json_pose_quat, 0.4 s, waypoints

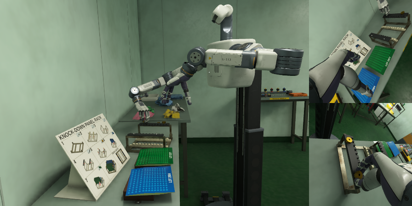R 512 -306 955, 0 -1 -100, -39 92 -1, 18, tips 14 28 124, 23 61 125, 6 62 125, -10 43 56, -22 41 51. L 476 294 1175, 0 -1 -100, -64 77 -1, 96, tips 15 12 123, 21 -106 124, 4 -106 125, -13 -107 122, -28 -104 102. Base. Camera 816 1234 1336, -24 -96 -16, -97 25 -5
{"right": {"position": [0.512, -0.306, 0.955], "rotation": [0.002, 0.198, -0.980, 0.004], "gripper": 0.018, "thumb": [0.014, 0.028, 0.124], "index": [0.023, 0.061, 0.125], "middle": [0.006, 0.062, 0.125], "ring": [-0.010, 0.043, 0.056], "little": [-0.022, 0.041, 0.051]}, "left": {"position": [0.476, 0.294, 1.175], "rotation": [0.000, 0.340, -0.940, 0.003], "gripper": 0.096, "thumb": [0.015, 0.012, 0.123], "index": [0.021, -0.106, 0.124], "middle": [0.004, -0.106, 0.125], "ring": [-0.013, -0.107, 0.122], "little": [-0.028, -0.104, 0.102]}, "base": [0.000, 0.000, 0.000]}

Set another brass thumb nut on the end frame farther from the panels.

{"right": {"position": [0.513, -0.305, 0.954], "rotation": [0.002, -0.244, -0.970, 0.003], "gripper": 0.003, "thumb": [0.017, 0.048, 0.118], "index": [0.022, 0.050, 0.122], "middle": [0.005, 0.054, 0.122], "little": [-0.021, 0.041, 0.051]}, "left": {"position": [0.477, 0.294, 1.174]}}
